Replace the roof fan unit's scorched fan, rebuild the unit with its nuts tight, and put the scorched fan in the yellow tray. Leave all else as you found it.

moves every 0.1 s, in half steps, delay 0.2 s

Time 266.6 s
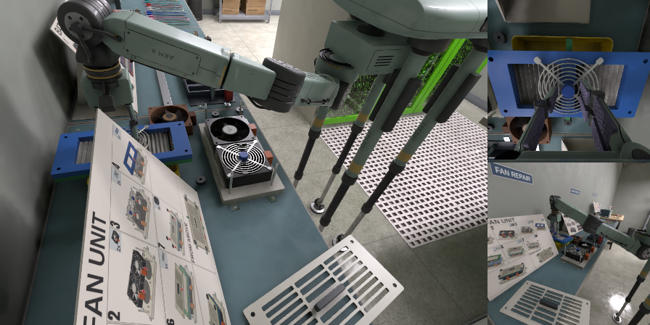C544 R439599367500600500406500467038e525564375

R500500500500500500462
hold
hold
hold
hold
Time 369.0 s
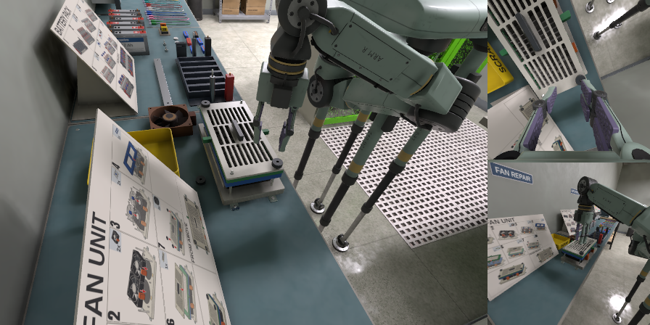C544 R520581355500600500600500509042e601558360

R406506504500376500500e417484496
R407518505500376500500e423484502
R411534504500378500500e434484505
R419550504498380501500e447486507
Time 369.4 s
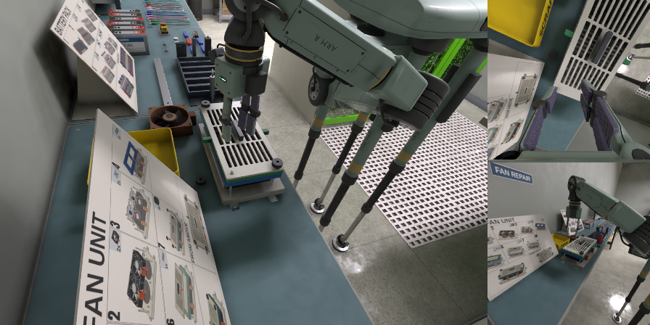C544 R501581356501600500557499582042e583555359

R437570502499378503500e468490506
R456584502499386503500e482512496
R475596500499422503500e493544479
R487604500501462502500e502554474
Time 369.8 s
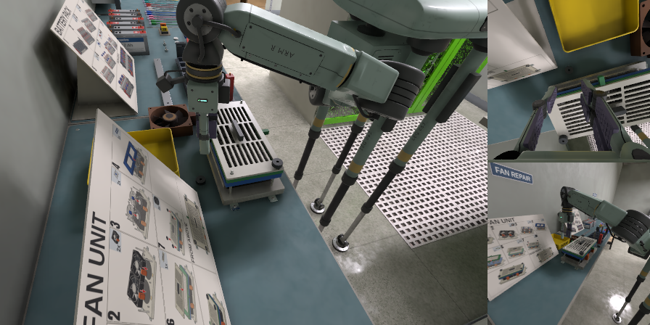C544 R487593357501600500477500597042e574554359

R496594499e508548479
R500572500e508536485
R501546502
R500528500
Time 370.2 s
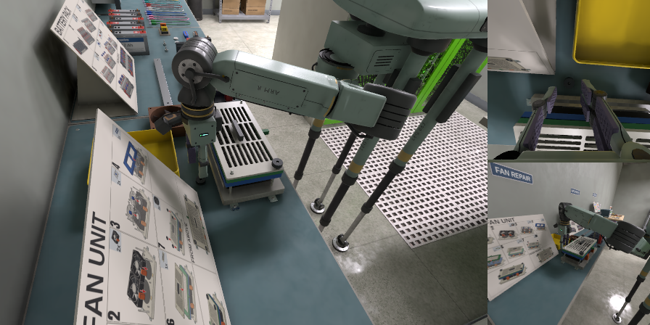C544 R485612357500600500461500592042e575564355

R500512500
R502506499
hold
hold
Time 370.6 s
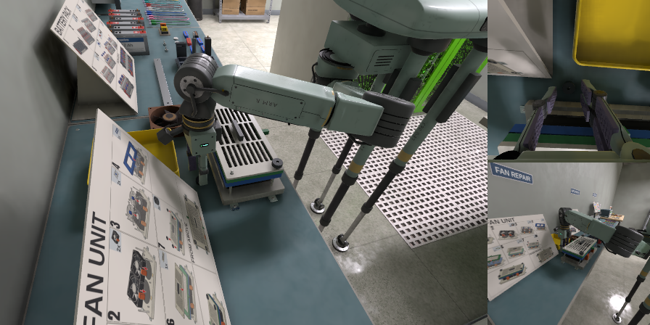C544 R485616357500600500462499592042e575566354

hold
R500502500
R500506500
R500510500
R498510501
R498510501
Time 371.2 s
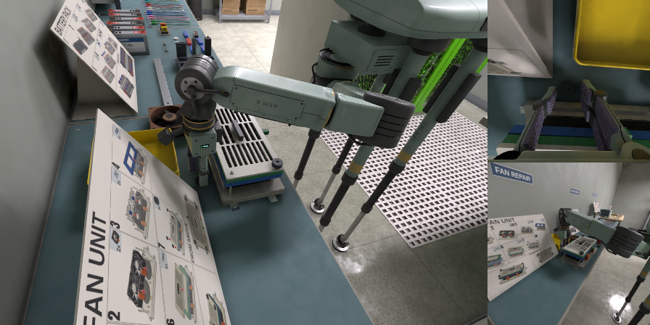C544 R486617357500600500462500592042e575566354

R498510501
R500512500
R500510500
R500510500
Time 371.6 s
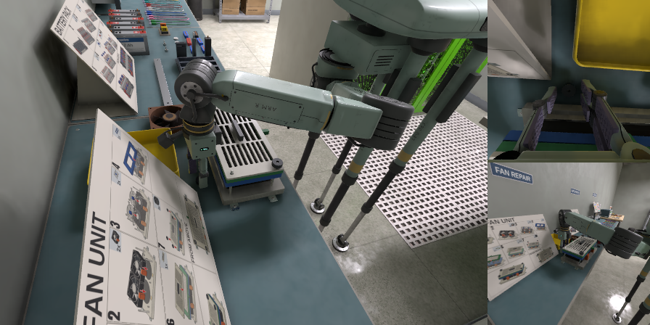C544 R485619357500600500462500592042e575567354

R500510500
R500510500
hold
hold
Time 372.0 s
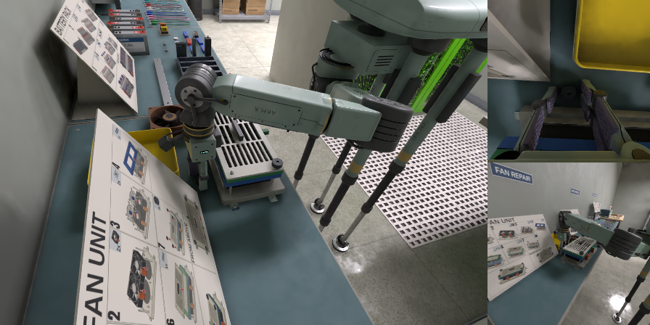C544 R485621357500600501462499592042e575568353

hold
R500498500500500500473
hold
hold
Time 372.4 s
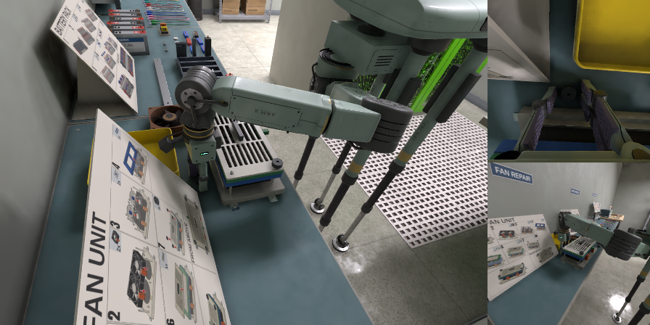C544 R485621357500600501462499592042e575568353

hold
hold
hold
hold
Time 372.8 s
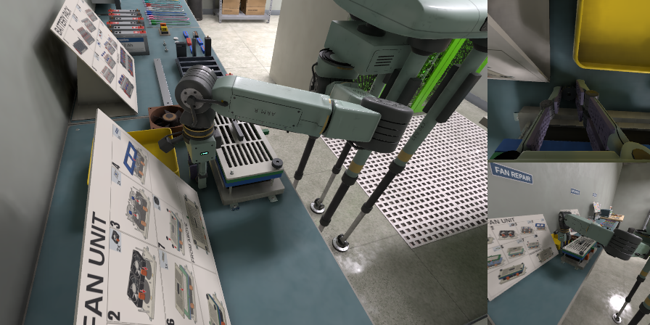C544 R485621357500600501462499592024e575568353

hold
R502484499
R502454499
R506418498
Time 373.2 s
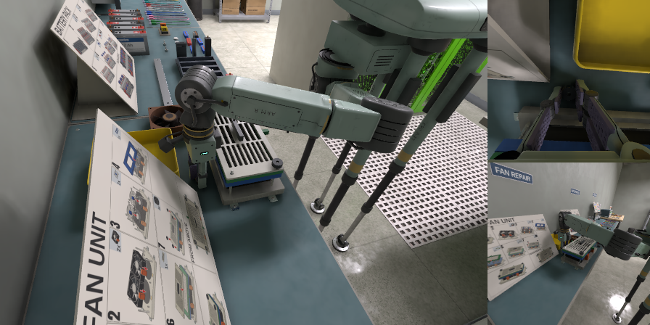C544 R485620357500600501462499592024e575568354

R513394494500498500500
R518396490499474498500
R518426490499432498500
R518452490499400498500e510474511
